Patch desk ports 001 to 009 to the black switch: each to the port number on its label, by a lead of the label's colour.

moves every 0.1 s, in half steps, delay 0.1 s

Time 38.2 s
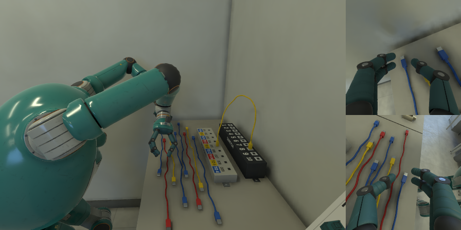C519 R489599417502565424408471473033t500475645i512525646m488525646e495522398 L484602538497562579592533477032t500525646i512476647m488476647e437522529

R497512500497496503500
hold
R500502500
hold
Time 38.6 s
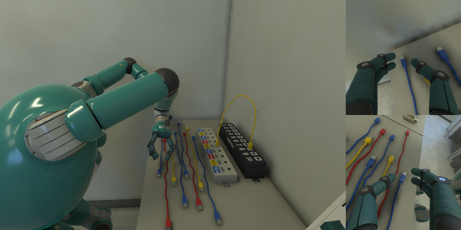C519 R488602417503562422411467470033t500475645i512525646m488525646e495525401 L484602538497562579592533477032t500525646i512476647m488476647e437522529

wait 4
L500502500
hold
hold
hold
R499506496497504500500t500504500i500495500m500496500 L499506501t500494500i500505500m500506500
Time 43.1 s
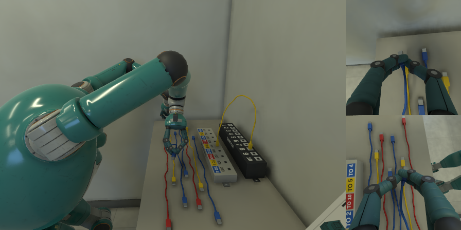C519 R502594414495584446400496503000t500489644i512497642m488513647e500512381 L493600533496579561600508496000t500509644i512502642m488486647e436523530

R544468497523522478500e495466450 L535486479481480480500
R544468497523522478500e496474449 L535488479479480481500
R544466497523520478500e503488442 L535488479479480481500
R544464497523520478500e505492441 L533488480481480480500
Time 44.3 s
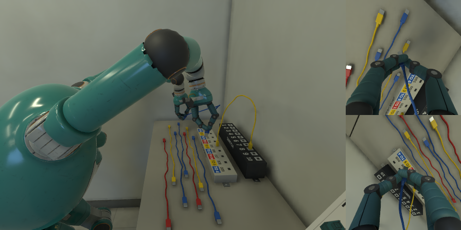C519 R533567414525596492421526555000t500489644i512497642m488513647e499502347 L516591511517596523586474544000t500509644i512502642m488486647e439522528

R545450496524522475500e500508465 L537480440478480479500
R545452496522522477500 L536482442478480479500
R548458496523520478500 L536482442479480481500
R548466499522520480500 L536482442479480481500
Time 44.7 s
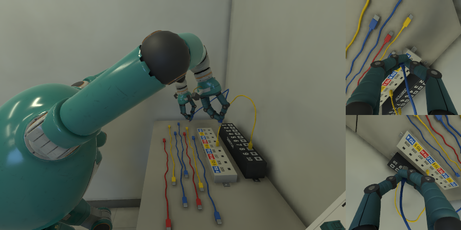C519 R543556413541591503435526572000t500489644i512497642m488513647e498504340 L525587498530595513573469560000t500509644i512502642m488486647e441521526

R550492500519516482500 L537482440479482481500t500490496m500519491
R552522506515512486500 L536484442479482481500
R556552508512510489500e515522508 L537486443479480481500
R559570511510510490500 L536490447479480481500
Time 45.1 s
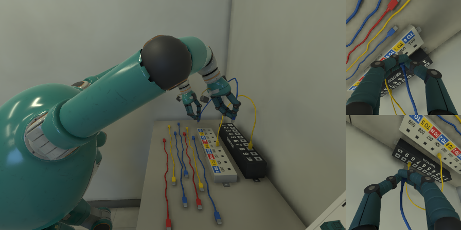C519 R555557414552585510447523582000t500489644i512497642m488513647e499506337 L533583485542591504559469575000t500510644i512502642m488486647e445522523

R556576510509508492500t500512495i500496498m500480491 L536502456479480481500
R556576510507506490500t500515493i500494497m500477489 L536516469479482481500
R556574510507506490500t500519491i500491495m500474487 L536532483481484482500e511520498
R552572512507506493500t500515493i500494497m500477489 L534542493484486485500
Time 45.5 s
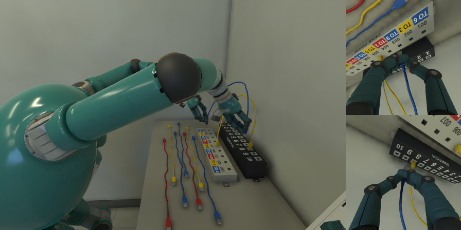C519 R568573416558581512453521586000t500490644i512496642m488512647e504513341 L542585477555584498543474586000t500510644i512502642m488486647e449524521

R546562509506506495500t500518491i500493496m500474487e518532525 L530542497489490488500
R539550507m500475487e513526523 L526536498493494493500
R527532505t500514493i500496497m500477489e508518514 L518524499497496497500
R515520502501500499500t500510496i500499499m500481491 L511516500
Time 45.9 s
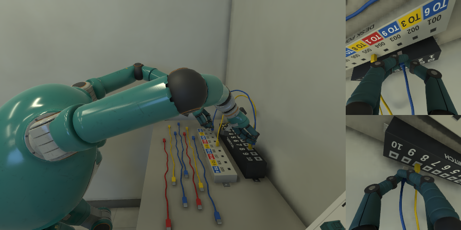C519 R577585418560579513457519588000t500490644i512495642m488512647e508520346 L548593476561579496535478591000t500510644i512502642m488486647e452530520

R507506502
L500502500
R499502501 L500500500
hold
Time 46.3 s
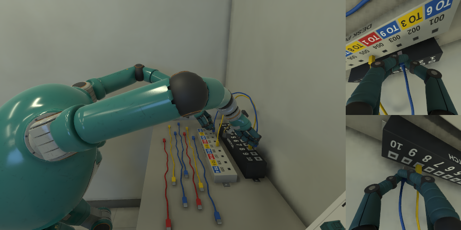C519 R579587419561578513457519588000t500489644i512496642m488512647e509522347 L549594476561579497535477591000t500510644i512502642m488486647e453531519

hold
hold
hold
hold
R499498499
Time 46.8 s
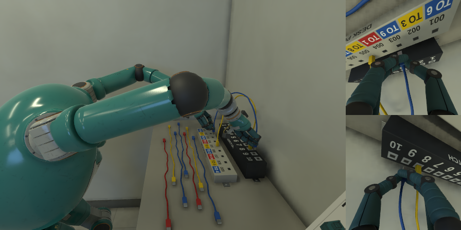C519 R578587419561578513457519588000t500489644i512496642m488512647e509522347 L549594476561579497535477591000t500510644i512502642m488486647e453531519

hold
hold
hold
R501506499499500501500 L499506501
R501512499497498503500 L499514501501500499500
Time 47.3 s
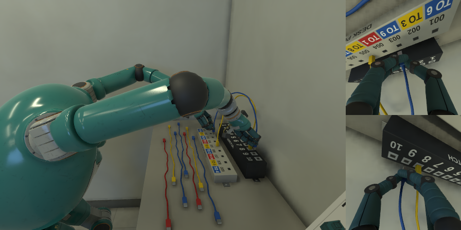C519 R578587419561578513457519588000t500489644i512496642m488512647e509522347 L549594476561579497535477591000t500510644i512502642m488486647e453531519

R501518499496496504500 L499520501
R500520500497496506500 L499522501
R500518500 L499518501
R500512500 L499514501501500499500
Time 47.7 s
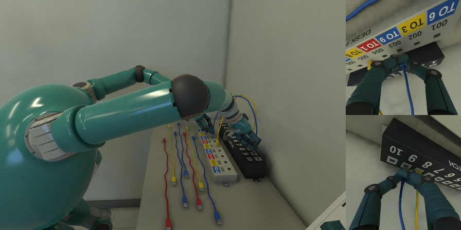C519 R578591418558581512454519587000t500489644i512496642m488512647e509524348 L549599477561579497534477591000t500510644i512502642m488486647e454533519

R500510500 L499512499
R500512500 L500512500
R501512499 L500512500
R501508499 Lt500486494i500505498m500521491
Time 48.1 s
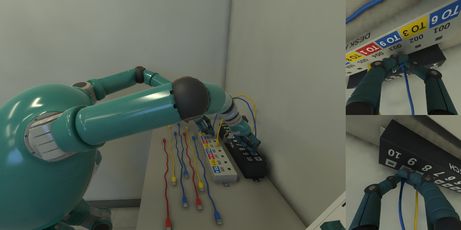C519 R578593418558581513454519587000t500489644i512496642m488512647e510525348 L549600477562578498534476591000t500510644i512502642m488487647e454534519

R501506499t500515493i500495498m500479491 L500510500t500483492i500507497m500523489
Rt500511495i500498499m500482492 Lt500480489i500509495m500526487
Rt500513494i500497498m500480491 Lt500477487i500511493m500528485
Rt500516492i500495497m500478490 Lt500474484i500512492m500531483
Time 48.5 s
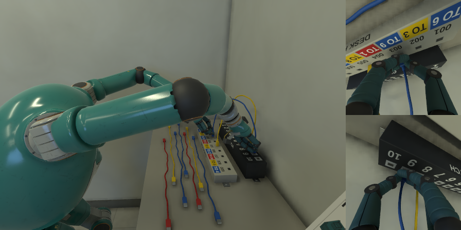C519 R578594418558581513454519587000t500489645i512496642m488512647e510526348 L549601477562578498534476591000t500509644i512504642m488487647e454535519

Rt500520490i500492496m500475488 Lt500473484i500513492m500532482
Rt500523487i500490494m500473486
Rt500525485i500489493m500471484
R500506500t500528482i500487491m500468482 L501508501
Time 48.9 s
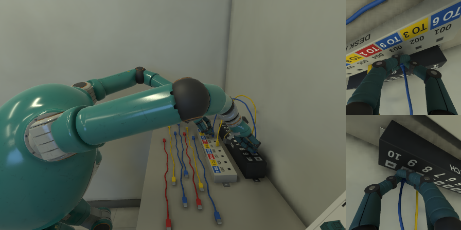C519 R578594418558581513454519587000t500489644i512494641m488512647e510526348 L549601477562578498534476591000t500509644i512505641m488487647e454535519

R501510499 L501512501
R501516499 L501520501
R501522499t500527483 L501526501
R501528499 L501530501500500503500
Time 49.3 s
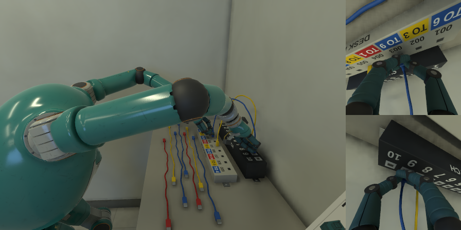C519 R578594418558580513454519587000t500490644i512493641m488512647e510526348 L549602477563578498534475591000t500509644i512505641m488487646e454535519

R503532497 L501532501e506504495
R503532497497500503500 L504532502e507506493
R503532497t500528482m500470485
R503526497 L501524501t500471481m500529486
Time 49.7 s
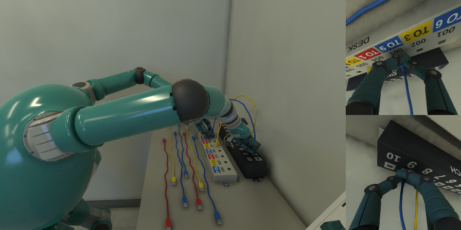C519 R578595418559579513454520587000t500490643i512493641m488512647e510527348 L549603477563578497534476591000t500509644i512506641m488487646e454535519

R501518499 L501518501
R501512499 L500512503
R500506497 L499506501
R499500499 L500502500
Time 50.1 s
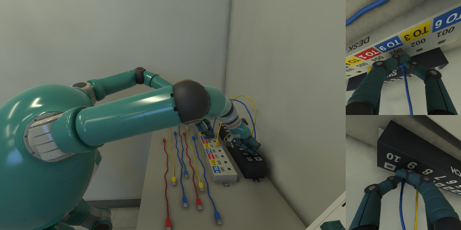C519 R579595418558580513454519587000t500491643i512493641m488513647e510527348 L549603477562578497534476591000t500508643i512506641m488486647e454535519

R499498499 L500498500
R499496499 L500496500
hold
Rm500469483 Lt500477486i500508495m500527487
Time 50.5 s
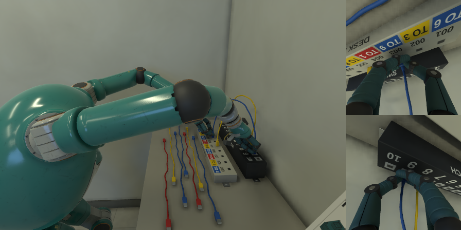C519 R579595418558581513454520586000t500491643i512493641m488513647e510526348 L549603477561579497535476591000t500508644i512505641m488486647e454535519

Lt500483491i500504498m500522490
Rt500527483m500470484 Lt500488494i500501500m500518493
Rt500514493i500494497m500485494 Lt500494497i500501499m500509497
Rt500499500i500501500m500500501 Lt500499499i500501499m500501500
Rt500498500i500502500m500501500 Lt500501499i500500499m500499500
Rt500498500i500503500m500502500 Lt500502500i500498500m500498500
Rt500497500i500504500m500503499 Lt500503499i500496500m500497499
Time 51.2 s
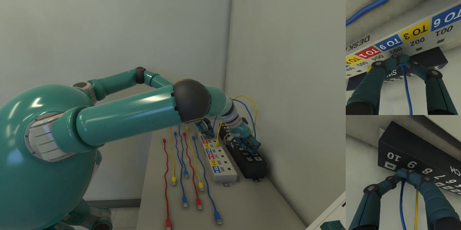C519 R578595418558581513454520587000t500488644i512495641m488515648e510526348 L549602477562579497534476591000t500511644i512504641m488484648e454535519

Rt500495501i500513503m500504499 Lt500505500i500487502m500496499
Rt500496501i500517504m500503498 Lt500505501i500484504
Rt500497501i500516504m500501499 Lt500504502i500485505m500500499
Rt500498501i500511503m500499500 Lt500503502i500490504m500502500
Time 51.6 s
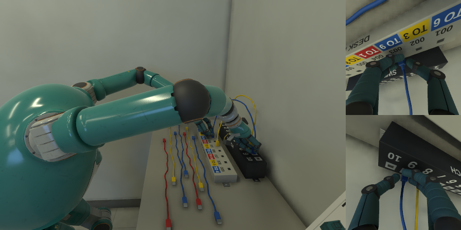C519 R578595418558581512454520587013t500484645i512510644m488518647e510526348 L549602477562579498534476591014t500516644i512489645m488480647e454535519

Rt500498501i500507502m500499500 Li500494502
hold
L500502500t500501500i500498500
hold
hold
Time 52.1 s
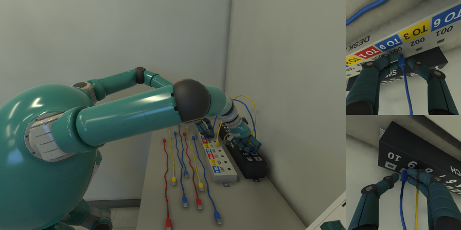C519 R578595418558581512454520587018t500482646i512516646m488518647e510526348 L549602477562579497534476591018t500518646i512484646m488482647e454535519

R497498500 L496496501501500501500i500499500
R493492498e497488500 L490488501501502501500
R485476498 L477470502504506504500
R473460495499498501500 L462450503511510509500
R461446493497498503500 L452446501516514515500
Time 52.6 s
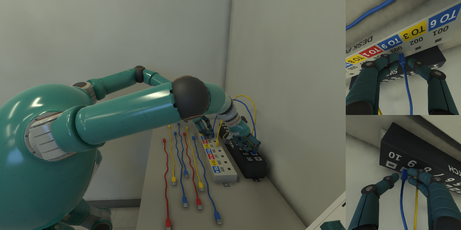C519 R577592418558580512454520587018t500482646i512517646m488518647e509524347 L547599477560580497537475590019t500518646i512483646m488482647e453532520

R452432490496496504500 L450452502519518518500
R445424488494494505500e475452474 L455472501522520521500
R441418489493494507500 L460492501522520521500
R440416488491492508500 L462506500522522523500
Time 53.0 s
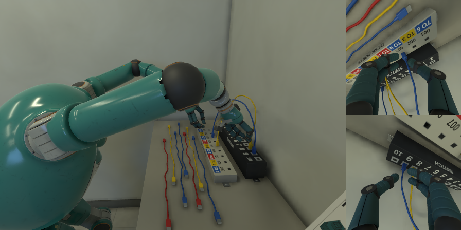C519 R567578416556582512451521584018t500482646i512517646m488518647e505516341 L536590477550587502551469580019t500518646i512483646m488482647e449524521

R441418487491492508500 L463508502522522523500
R443434480490490510500 L465510500523522522500e511486482
R446460471485488511500 L465510500523522522500e511482479
R453492459481484515500 L466510499522522521500
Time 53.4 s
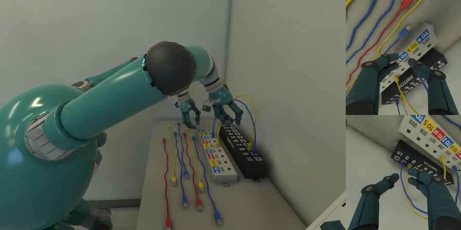C519 R554562412550586510444524579018t500482646i512517646m488518647e500507336 L527592477535593510568467565019t500518646i512483646m488482647e450521518

R459520448478482518500 L465510500522520521500
R462536442478480520500e491504470 L463510499523520522500
R463542439477478522500 L463510499523522522500
R461542441477478519500 L465510500522522523500
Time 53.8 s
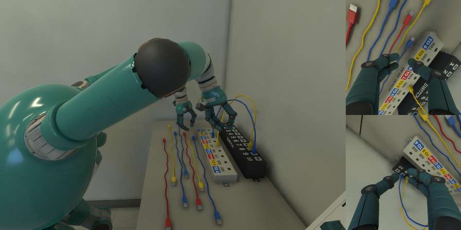C519 R543565400537593501429528565018t500482646i512517646m488518647e497507327 L518594477520595523584471546019t500518646i512483646m488482647e453519513

R461544441477478519500 L467508500520520522500
R461542441475480520500 L469508499522522521500
R463544439475480520500 L469508499523522522500t500501500i500499500
R462544442477478519500 L470506498523522522500t500507500i500493500m500493500
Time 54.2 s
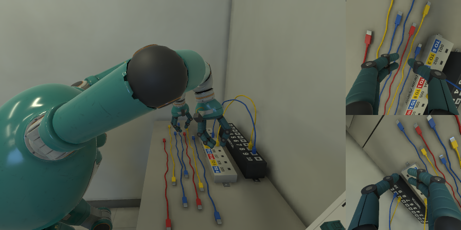C519 R535573388526596490418527550018t500482646i512517646m488518647e496510323 L512595478511594534593479529019t500518646i512483646m488482647e456518509

R462542442477478519500e495508483 L470506498522520521500
R464536449475480520500 L469506499522520521500i500494500
R463532458475480520500 L469506499523522522500
R466528469477478519500 L470506498523522522500
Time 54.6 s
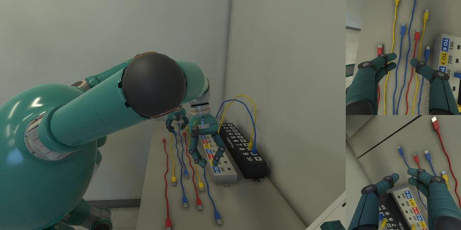C519 R527582375515596476408522531018t500482646i512517646m488518647e495512319 L505596477502588548599491511031t500525646i512477646m488476647e460518503

R467522476477478519500t500499500i500501500 L469506499522522523500
R468518480475478520500t500492500i500508500m500507500 L469506499520522522500
R468520480475478520500 L469506499522522521500
R467520479477478519500 L469508499523520522500
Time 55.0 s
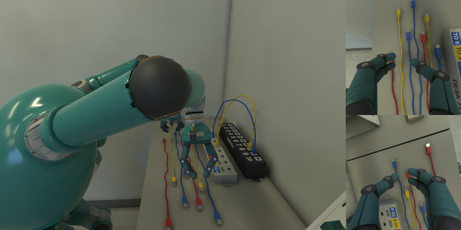C519 R520587369507592461401512512021t500480646i512518646m488519647e498514321 L498597477497579562600508494033t500525646i512476646m488475647e463518497

R467520479477480519500 L470508498522520521500
R467520482477480519500e513500529 L473512498519520520500e514504465
R467520482477478519500 L479518501516518518500
R468518480477478519500 L489518500514512512500
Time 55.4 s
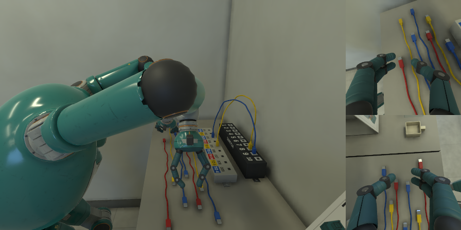C519 R512592364502584446400499495033t500474646i512524646m488524647e500515327 L492599477496567574595525482033t500525646i512476646m488475647e466519490

R467520479475478520500 L494518500508508509500
R468520480477478519500 L499512499504504504500
R468520480477480519500
R471524483478482518500
